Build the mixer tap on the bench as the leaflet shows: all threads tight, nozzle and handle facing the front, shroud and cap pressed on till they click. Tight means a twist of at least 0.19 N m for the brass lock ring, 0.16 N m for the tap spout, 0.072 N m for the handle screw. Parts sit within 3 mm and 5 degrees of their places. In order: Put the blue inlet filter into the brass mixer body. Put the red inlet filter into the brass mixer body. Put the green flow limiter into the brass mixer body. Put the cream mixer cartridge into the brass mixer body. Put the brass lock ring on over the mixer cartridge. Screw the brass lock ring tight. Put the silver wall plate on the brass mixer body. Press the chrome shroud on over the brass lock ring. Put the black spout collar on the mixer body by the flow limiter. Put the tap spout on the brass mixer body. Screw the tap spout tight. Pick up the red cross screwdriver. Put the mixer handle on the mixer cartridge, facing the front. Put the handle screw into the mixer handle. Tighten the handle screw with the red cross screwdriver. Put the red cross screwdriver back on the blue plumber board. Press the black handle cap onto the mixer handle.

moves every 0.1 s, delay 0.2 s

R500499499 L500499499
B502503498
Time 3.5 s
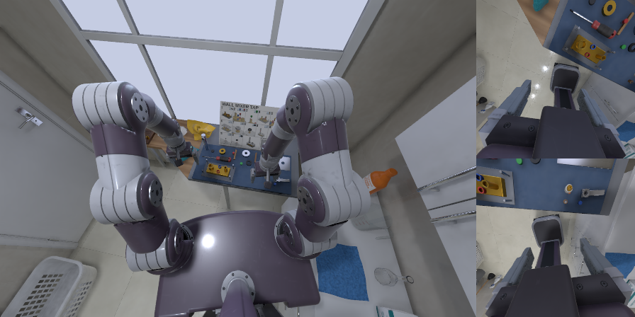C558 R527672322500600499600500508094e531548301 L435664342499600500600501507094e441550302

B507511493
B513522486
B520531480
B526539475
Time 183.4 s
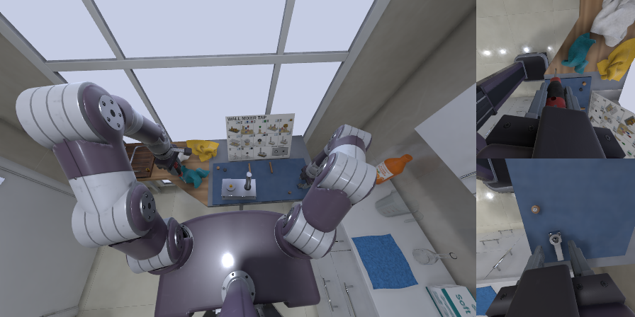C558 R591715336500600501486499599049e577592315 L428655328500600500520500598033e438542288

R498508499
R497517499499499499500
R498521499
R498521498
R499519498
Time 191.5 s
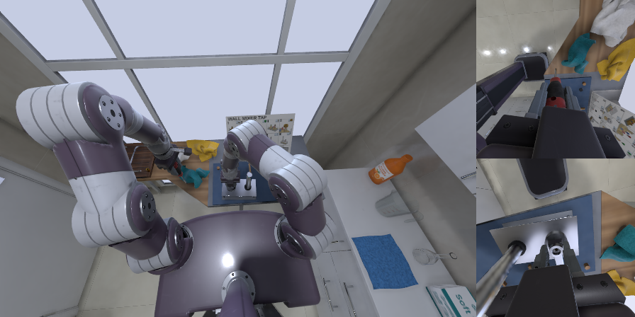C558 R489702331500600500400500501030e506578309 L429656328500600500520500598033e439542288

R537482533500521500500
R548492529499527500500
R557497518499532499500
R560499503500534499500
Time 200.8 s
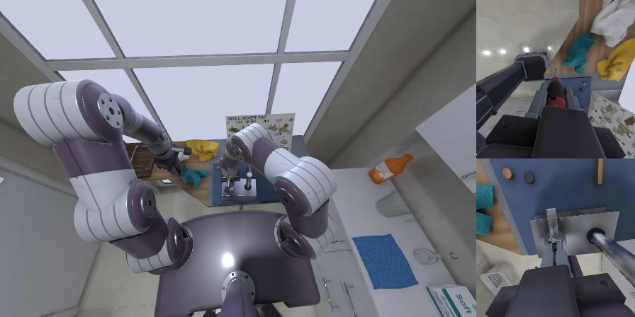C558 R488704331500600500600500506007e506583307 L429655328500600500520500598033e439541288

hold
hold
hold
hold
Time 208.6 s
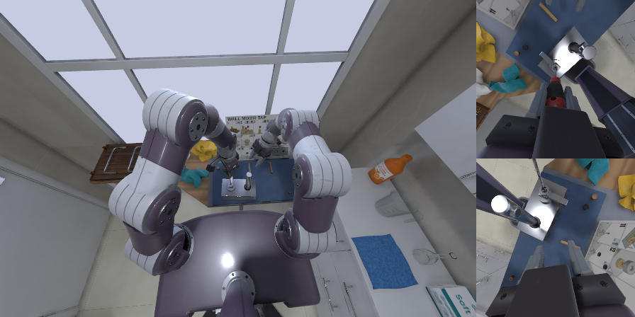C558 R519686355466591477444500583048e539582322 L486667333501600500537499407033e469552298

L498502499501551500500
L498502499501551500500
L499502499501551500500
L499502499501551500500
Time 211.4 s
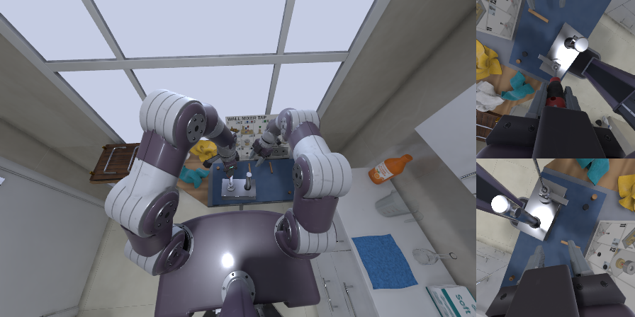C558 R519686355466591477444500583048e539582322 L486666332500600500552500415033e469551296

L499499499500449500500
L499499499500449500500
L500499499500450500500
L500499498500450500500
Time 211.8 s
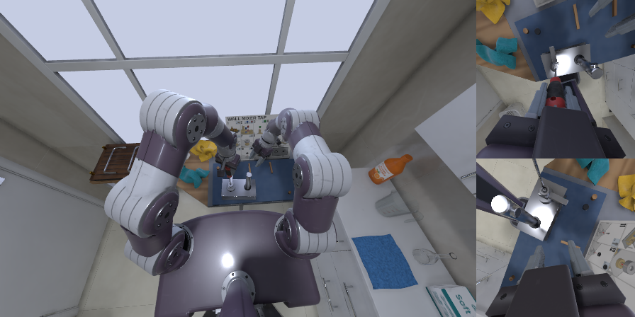C558 R519686355466591477444500583048e539582322 L486666333500600500597500477033e469551296

L499499498500449500500
L499499499500449500500
L500499499500450500500
L500499499500450500500
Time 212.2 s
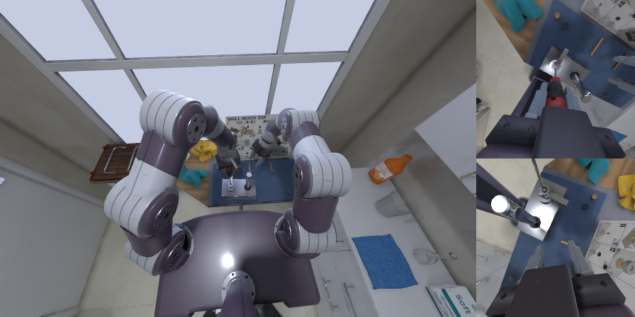C558 R519686355466591477444500583048e539582322 L486666332500600500585500552033e469551296

L499499499500449500500
L499500499500453500500
L500502499500472500500
L500504498500491500500
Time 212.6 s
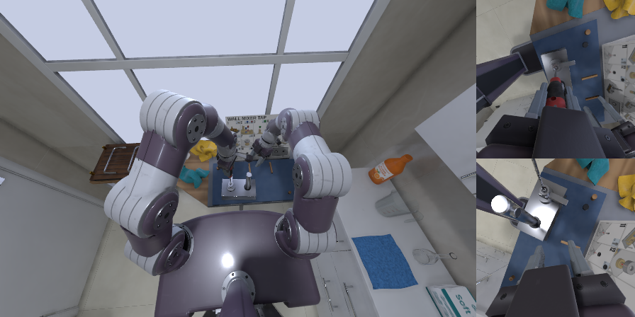C558 R519686355466591477444500583048e539582322 L486666333500600500526500597033e469552296

L499503498
L499503499500504500500
L500502499500522499500
L500502498500541499500
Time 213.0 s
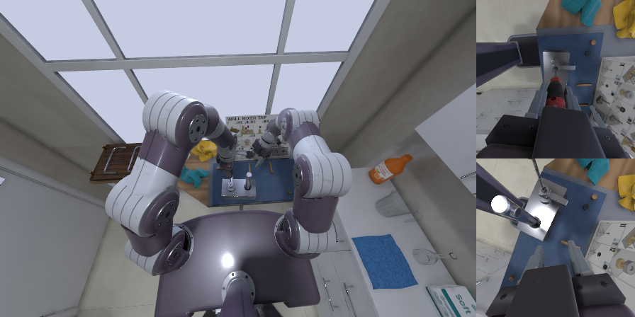C558 R519686355466591477444500583048e539582322 L486667333499600500520500598033e469552297

L499502498500549499500
L499502499500551499500
L500502499500551500500
L500502498500551500500
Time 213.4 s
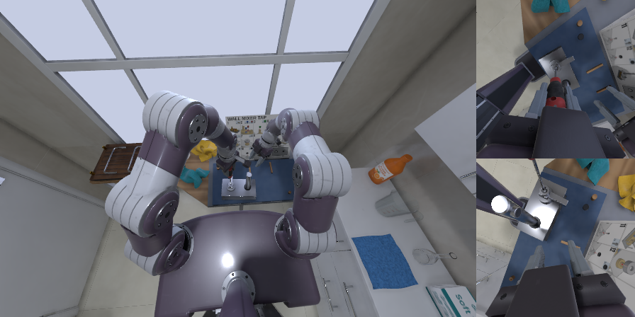C558 R519687355466591477444500583048e539582322 L486667333500600500578500563033e469552297

L499502498500552500500
L499502498500552500500
L499502498500551500500
L499502498500551500500
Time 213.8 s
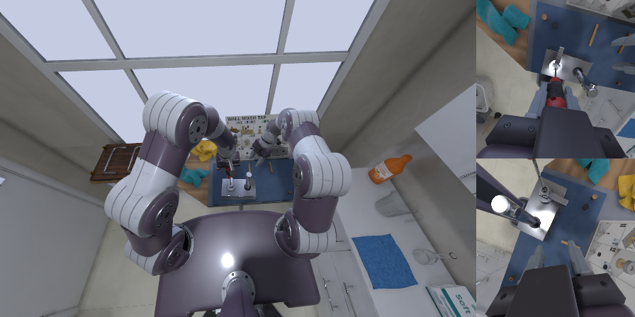C558 R519686355466591477444500583048e539582322 L486667333500600500599500489033e469552297

L498502498500552500500
L498502498500552500500
L499502498500551500500
L499502499500551501500
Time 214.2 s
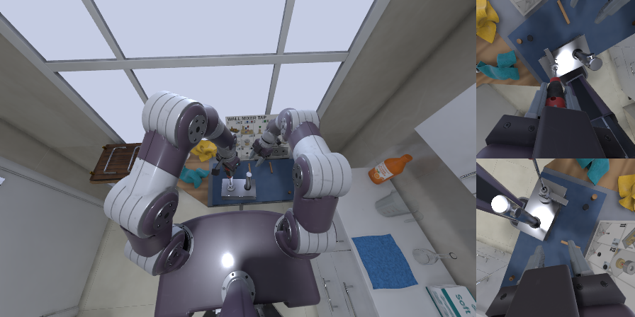C558 R519686355466591477444500583048e539582322 L486667333501600500562500422033e469552297

L498502499500552501500
L498502498501552500500
L498502498501551500500
L498502499501551500500
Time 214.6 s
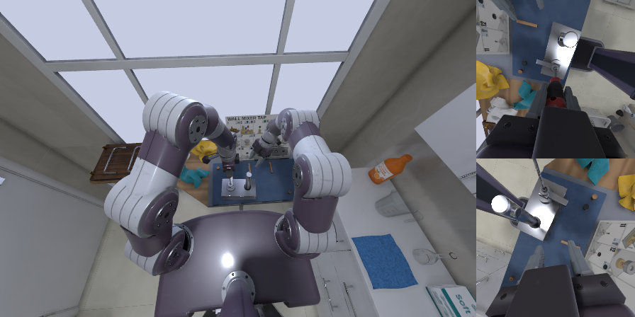C558 R519686355466591477444500583048e539582322 L486667333501600500489500401033e468553297

L499502499501552500500
L499502499501552500500
L499502499501551500500
L499502500501551500500
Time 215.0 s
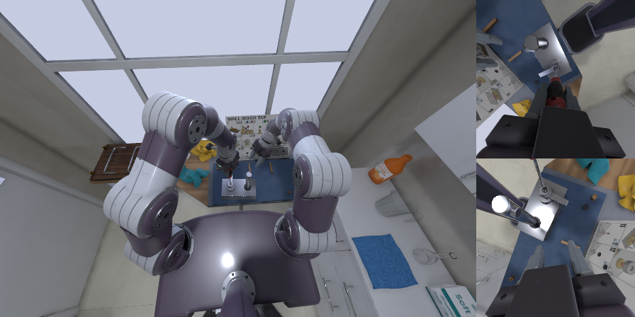C558 R519686355466591477444500583048e539582322 L486668333501600499422500438033e469553297

L499502500501552500500
L499502499501548500500
L499502499501530500500
hold
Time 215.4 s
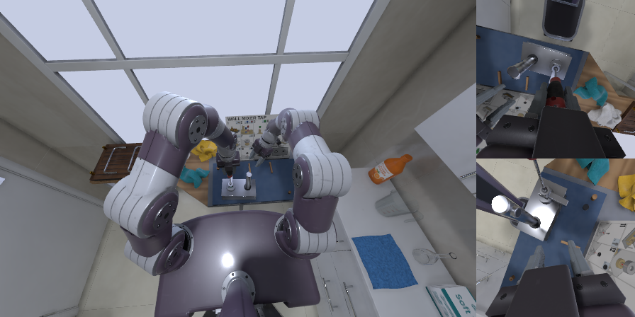C558 R519686355466591477444500583048e539582322 L486668333500600499400500509033e469553297

hold
hold
L499498499
L499495499501497500500
L499495500501479500500
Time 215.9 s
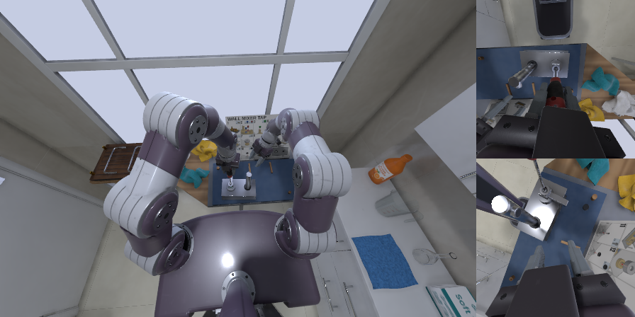C558 R519686355466591477444500583048e539582322 L486667332500600499402500517033e469553297

L499497499501459500500
L500498498500451500500
L500499498500450500500
L500499499500450500500
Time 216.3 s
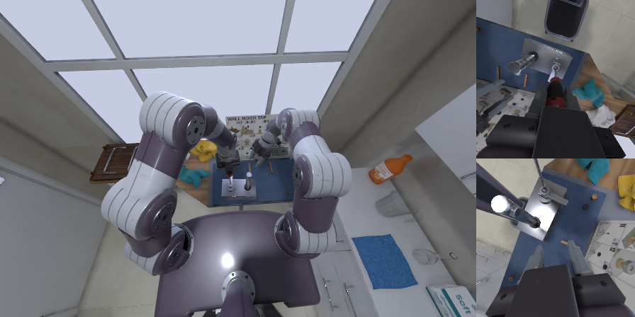C558 R519686355466591477444500583048e539582322 L486666332500600500406500465033e468552296

L499499499499450500500
L499499499499450501500
L499499499500450501500
L500499499500449500500
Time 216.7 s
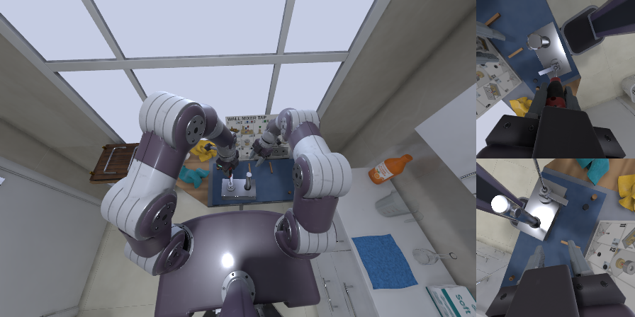C558 R519686355466591477444500583048e539582322 L486666332500600500457500410033e468552296

L500500498500449500500
L499500498500450500500
L499499499500450500500
L500499499500449500500
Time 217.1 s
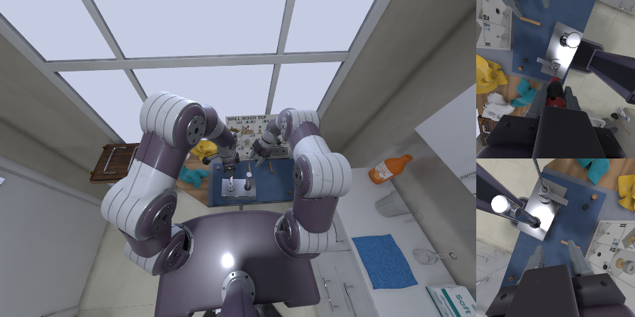C558 R519686355466591477444500583048e539582322 L486666332500600500534500406033e468552296

L500499499500449500500
L499499499500450500500
L499499499499450500500
L500499499499450500500
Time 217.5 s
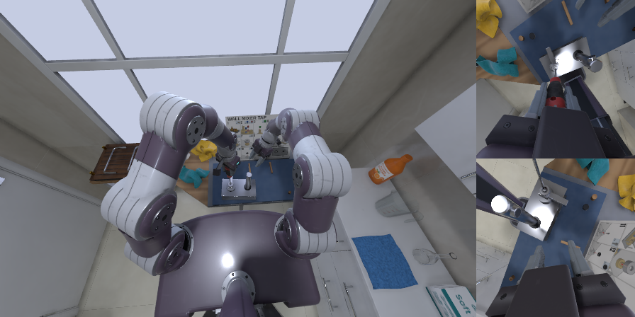C558 R519686355466591477444500583048e539582322 L486666332500600500591500458033e468552296

L500499498500449500500
L499499498500449500500
L499499498500450500500
L499499499500450501500
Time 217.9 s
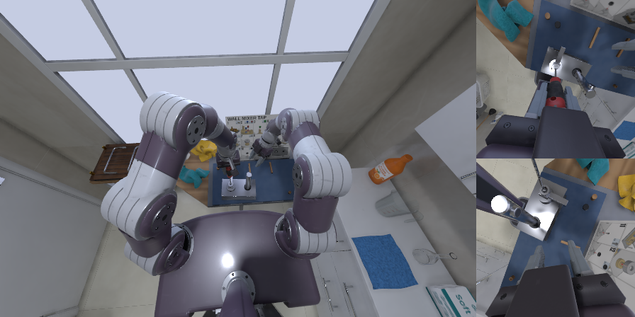C558 R519686355466591477444500583048e539582322 L486666332500600500594500534033e468552296

L500499499500449501500
L500499499500449500500
L499500499500453500500
L499502499500472500500
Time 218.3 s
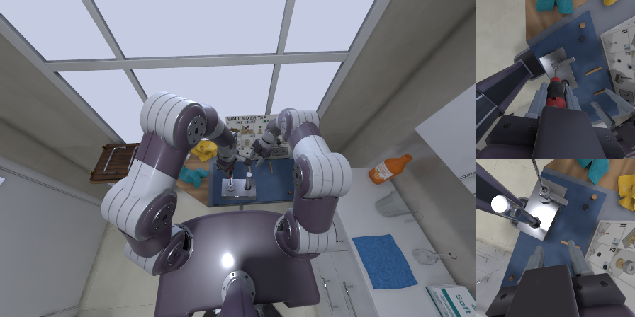C558 R519686355466591477444500583048e539582322 L486666332500600500542500591033e468552296

L499504498500491500500
L499503498
L500502498500504500500
L500502499500522500500
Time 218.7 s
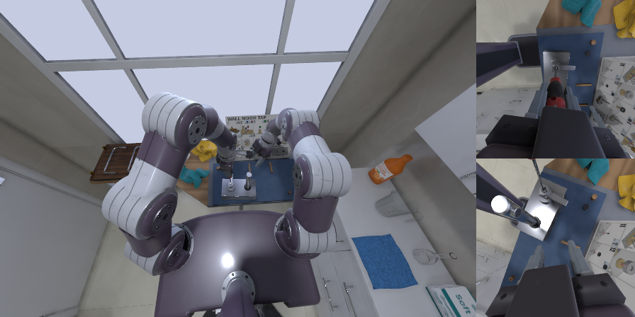C558 R519686355466591477444500583048e539582322 L486668333500600500518500598033e469553297

L500502499500541499500
L499502499500550499500
L499502498500551499500
L500502498500551499500
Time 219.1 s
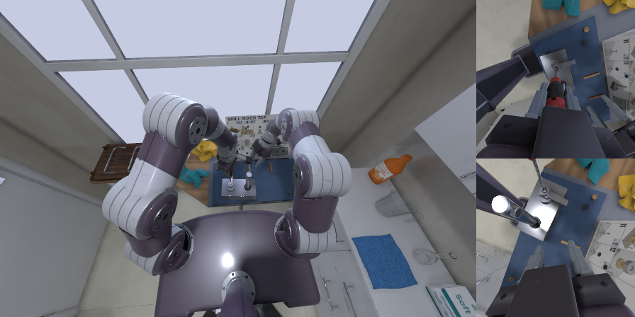C558 R519687355466591477444500583048e539582322 L486668333500600500565500576033e469553297

L500502498500552500500
L499502498500552500500
L499502498500551500500
L499502498500551500500
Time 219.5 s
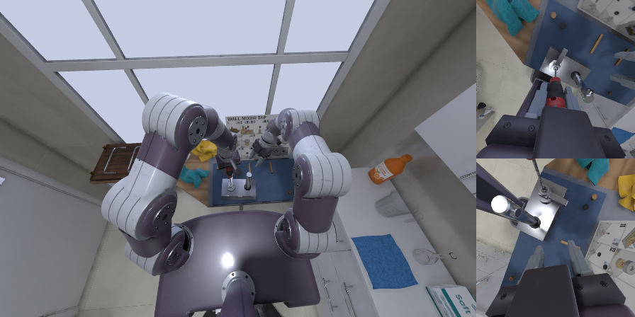C558 R519686355466591477444500583048e539582322 L486668333500600501600500508033e469553296

L499502499499552500500
L499502499499552500500
L499503498500552500500
L499503498501551500500
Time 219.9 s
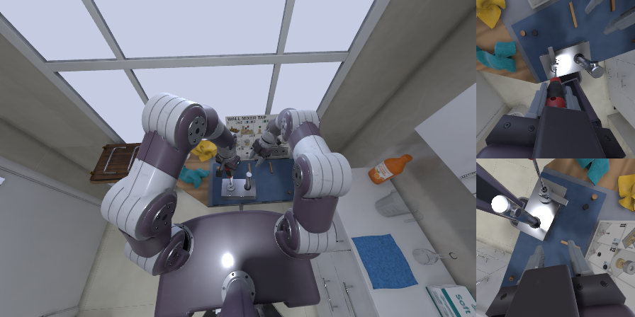C558 R519686355466591477444500583048e539582322 L486668333500600500576499436033e468553297

L499503498500551500500
L498503499500552501500
L498503499501552500500
L498503499501551500500
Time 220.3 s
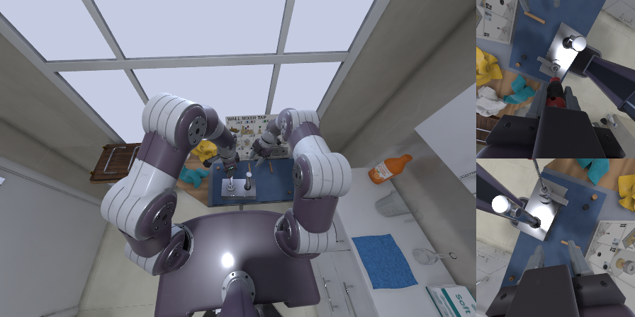C558 R519686355466591477444500583048e539582322 L486668333500600500508500400033e468553297

L498503499501551501500
L499503499501552501500
L499503499501552500500
L498503499501552500500
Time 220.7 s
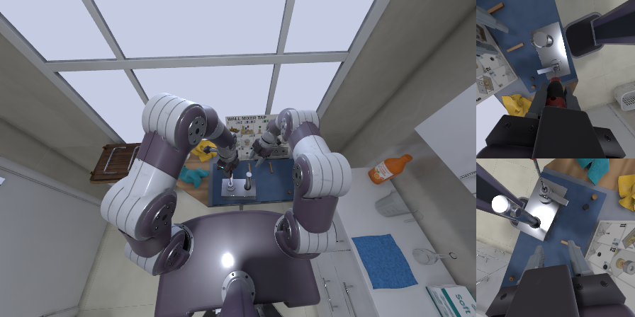C558 R519686355466591477444500583048e539582322 L486668333500600499436500423033e468553297

L498503499501551500500
L499503499501551500500
L499503499501548500500
L499503500501530500500
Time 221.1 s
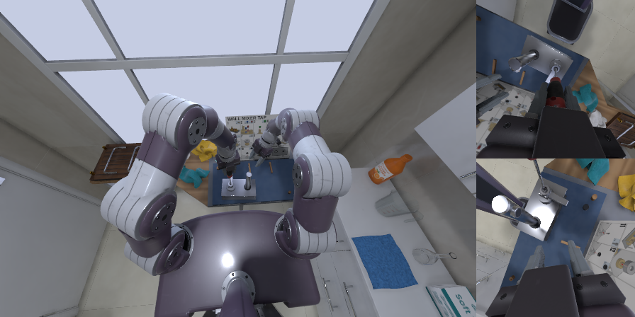C558 R519686355466591477444500583048e539582322 L486668333500600499400500491033e469553297

L499503500501511500500
hold
hold
L499499499
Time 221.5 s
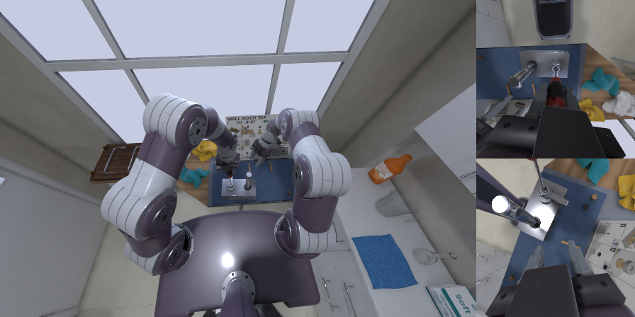C558 R519686355466591477444500583048e539582322 L486668333500600499402500517033e469553297

L499496499501497500500
L499495500501479500500
L499496499501459500500
L500498498500451500500
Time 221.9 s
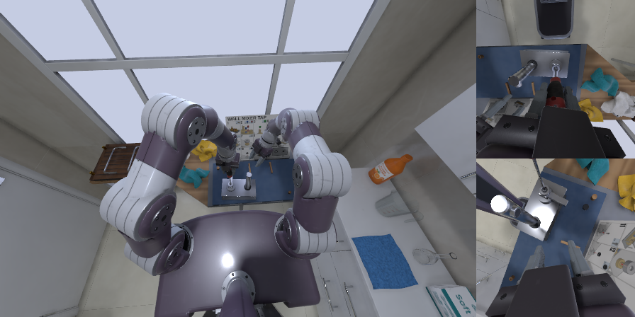C558 R519686355466591477444500583048e539582322 L486667332500600500400500503033e468553295

L500499498500450501500
L500500499500450501500
L500500499500449500500
L499499499500449500500
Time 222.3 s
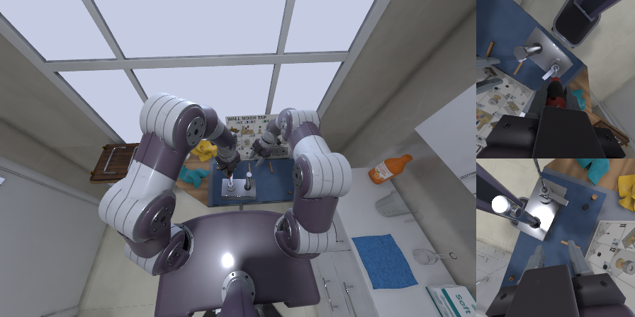C558 R519686355466591477444500583048e539582322 L486667332500600500426500433033e468553296

L499499499500450500500
L499499499500450500500
L500499499500449500500
L500499499500449500500
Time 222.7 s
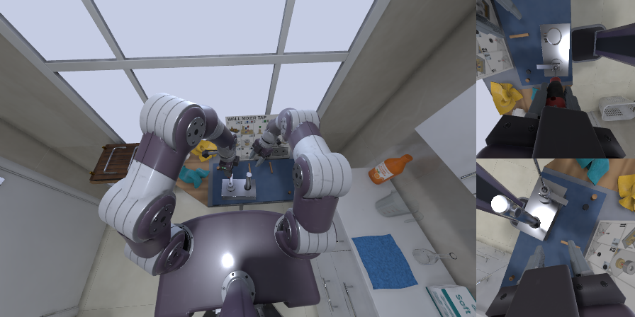C558 R519686355466591477444500583048e539582322 L486667332500600500495500400033e468553295

L499499498499450500500
L499499498499450500500
L500499499500449500500
L500499499500450500500
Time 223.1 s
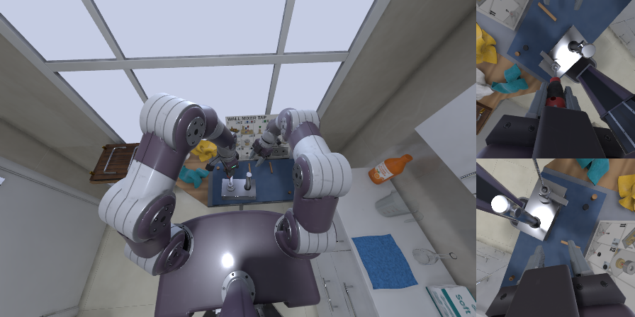C558 R519686355466591477444500583048e539582322 L486667332500600500568500426033e468553296

L499499499500450500500
L499499499500450500500
L500499498500450500500
L500499498500449501500
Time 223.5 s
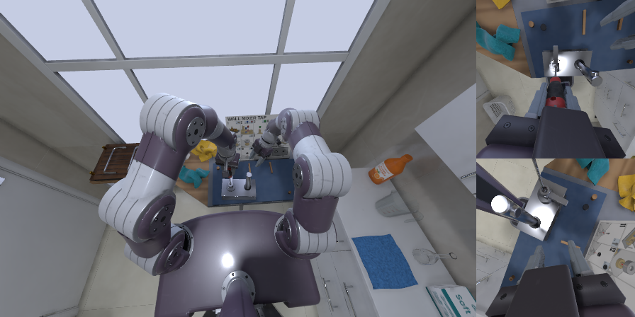C558 R519686355466591477444500583048e539582322 L486667333500600500600500495033e468553296

L499499499500449501500
L499499499500450500500
L500499499500450500500
L500499499500449500500
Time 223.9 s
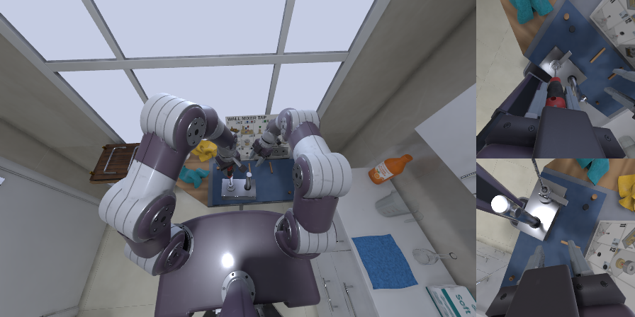C558 R519686355466591477444500583048e539582322 L486667332500600500574500567033e468553295

L499500499500453500500
L499502499501471500500
L499504499
L500503498500499500500
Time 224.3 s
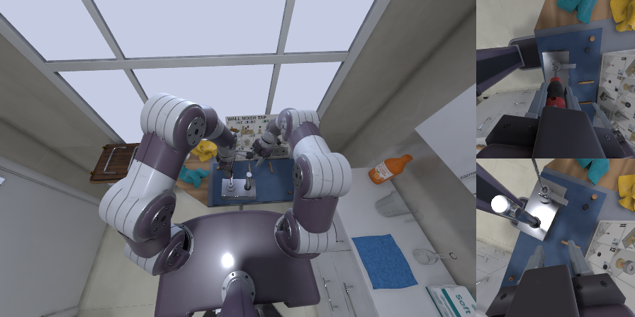C558 R519686355466591477444500583048e539582322 L486667333500600500519500598033e468553296

L500503499500504500500
L500503499500522499500
L499503499500541499500
L499503499500550499500
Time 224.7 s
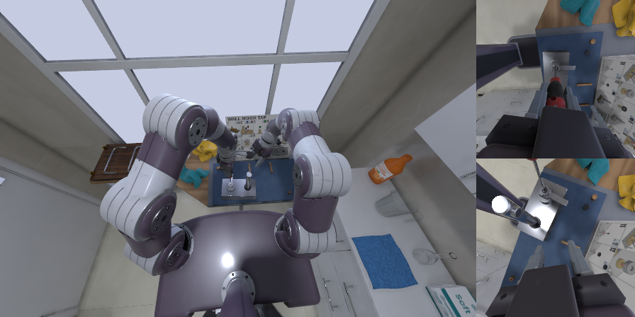C558 R519687355466591477444500583048e539582322 L486668333499600500532500595033e469553297

L500503498500551499500
L500503498500551500500
L500503498500552500500
L499503498500552499500
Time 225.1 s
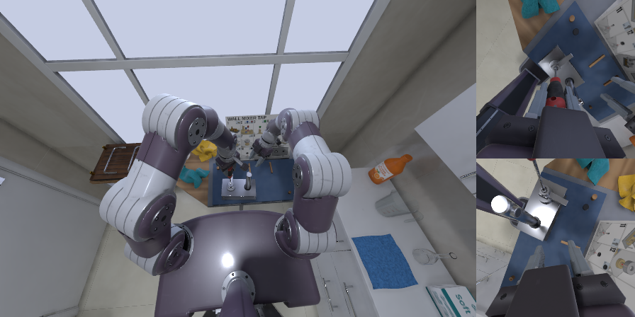C558 R519687355466591477444500583048e539582322 L486668333500600500589500546033e469553296

L499503498500552499500
L499503498500551500500
L499503498500551500500
L499503498500552500500
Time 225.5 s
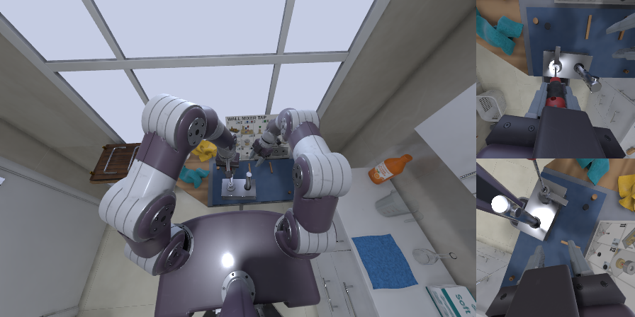C558 R519686355466591477444500583048e539582322 L486668333500600500595500470033e468553296

L499503498500552500500
L499503498500551500500
L498503498500552500500
L498503498500552500500
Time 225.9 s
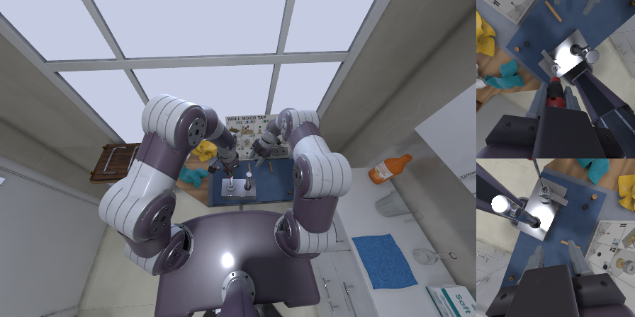C558 R519686355466591477444500583048e539582322 L486668333501600500546500411033e468553296

L499503498501551501500
L499503498501552501500
L498503499500552500500
L498503499500552500500
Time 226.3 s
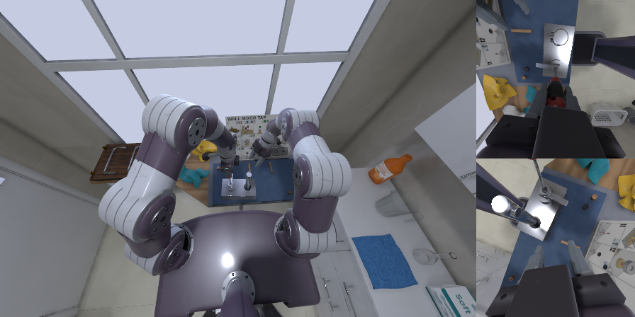C558 R519686355466591477444500583048e539582322 L486668333500600500470500405033e468554296

L498503499501551500500
L499503499501551500500
L499503499501552500500
L499503499501552500500
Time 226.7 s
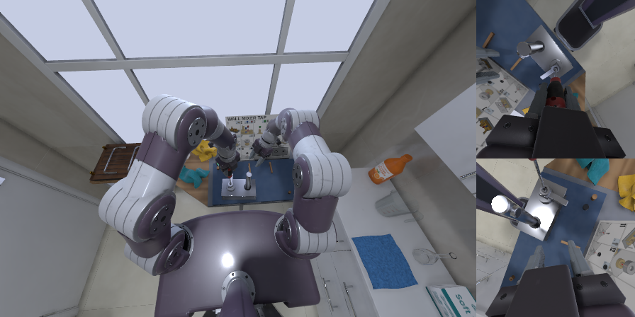C558 R519686355466591477444500583048e539582322 L486668333500600499411500454033e468554297

L499503499501548500500
L499503499501530500500
hold
hold
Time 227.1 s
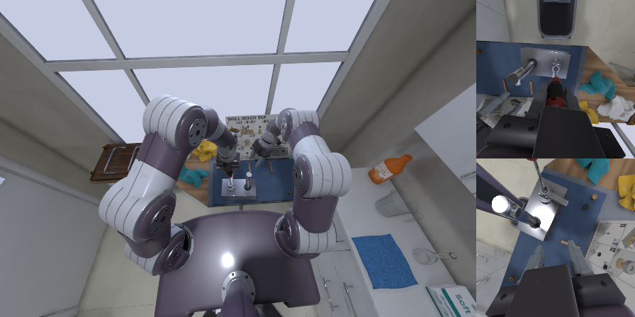C558 R519686355466591477444500583048e539582322 L486668333500600499401500516033e469554297

hold
L499499500501501500500
L499496500501498500500
L499496500501479500500
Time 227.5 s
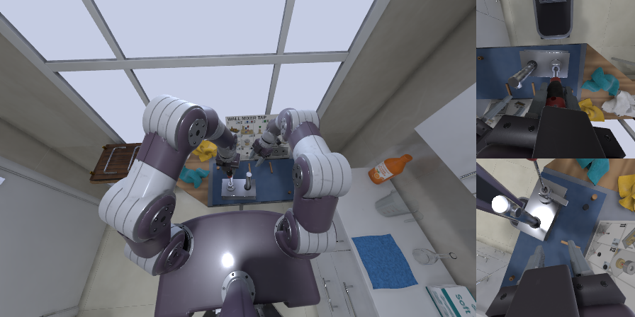C558 R519686355466591477444500583048e539582322 L486668332500600499402500517033e468554296

L499497499501459500500
L500498498500451500500
L500499498500450500500
L499499499500450501500
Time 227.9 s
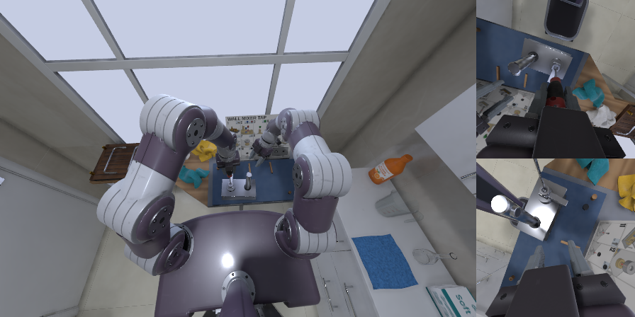C558 R519686355466591477444500583048e539582322 L486667332500600500406500466033e468553295

L499499499500449501500
L500499499500450500500
L500499498500450500500
L499499498500449500500
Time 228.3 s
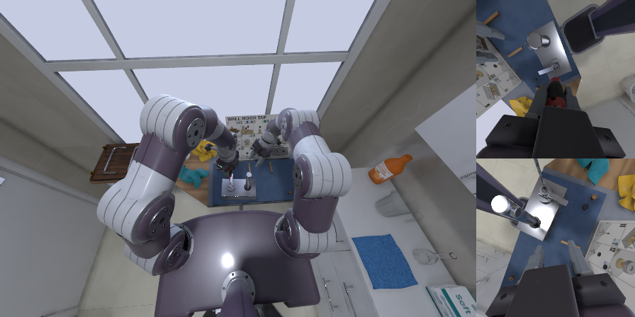C558 R519686355466591477444500583048e539582322 L486667332500600500457500409033e468553295

L499500499500450500500
L500499499500450500500
L500499499499449500500
L499499499499449500500
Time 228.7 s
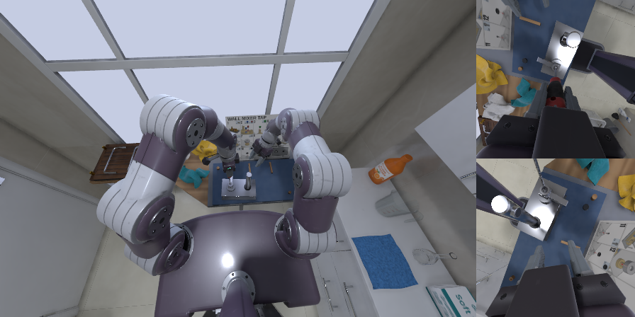C558 R519686355466591477444500583048e539582322 L486667332500600500534500406033e468553295

L499499499500449500500
L500499499500450500500
L500499498500450500500
L499499498500450500500
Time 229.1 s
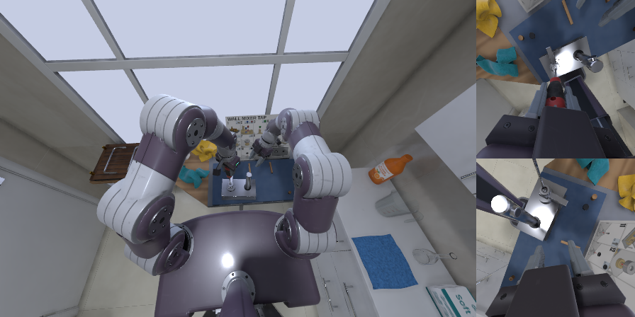C558 R519686355466591477444500583048e539582322 L486667332500600500591500458033e468553295

L499499499500450500500
L499499499500449501500
L500499499500449501500
L500499499500450500500
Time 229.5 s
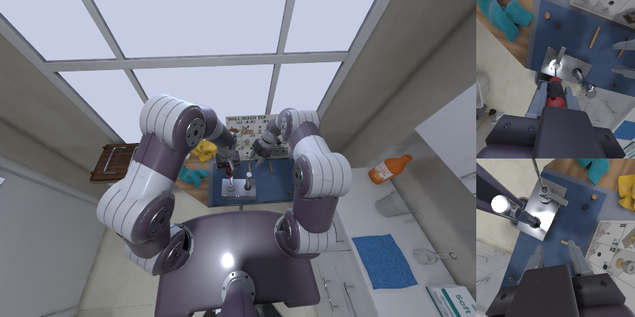C558 R519686355466591477444500583048e539582322 L485667332500600500594500534033e468553295

L500499499500450500500
L499499499500449500500
L499500498500453500500
L499502498501472500500
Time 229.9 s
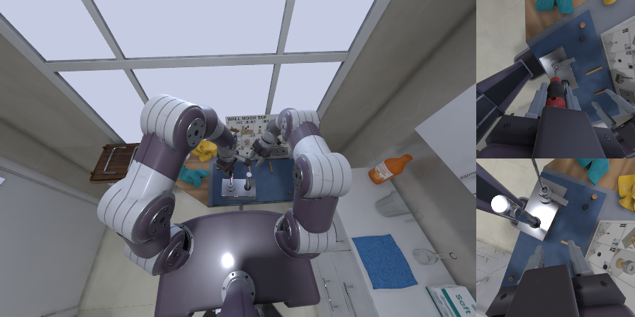C558 R519686355466591477444500583048e539582322 L486667333500600500542501591033e468553295

L500504499501491500500
L500505499
L499506499500504500500
L499506500500522500500
